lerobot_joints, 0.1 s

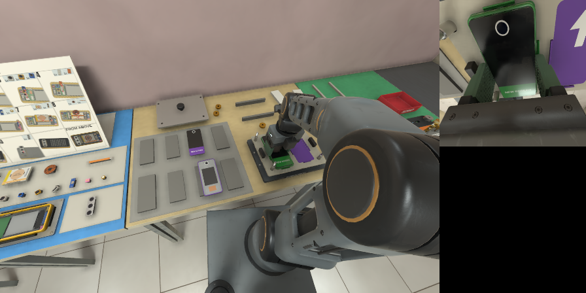R joints 14 -8 133 0 55 -23, 343 -68 58, 0 0 -100, 17 -99 0, 61. Torso joints 385. Base. Head -4 54. Camera 12 161 548, 58 -4 -81, -7 -100 0
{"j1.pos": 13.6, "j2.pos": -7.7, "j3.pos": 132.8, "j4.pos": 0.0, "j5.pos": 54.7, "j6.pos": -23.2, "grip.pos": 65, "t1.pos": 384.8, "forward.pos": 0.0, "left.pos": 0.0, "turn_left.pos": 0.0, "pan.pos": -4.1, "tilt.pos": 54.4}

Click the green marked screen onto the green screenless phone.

{"j1.pos": 13.7, "j2.pos": -7.5, "j3.pos": 133.0, "j4.pos": 0.1, "j5.pos": 54.3, "j6.pos": -23.3, "grip.pos": 59, "t1.pos": 384.8, "forward.pos": 0.0, "left.pos": 0.0, "turn_left.pos": 0.0, "pan.pos": -4.1, "tilt.pos": 54.4}
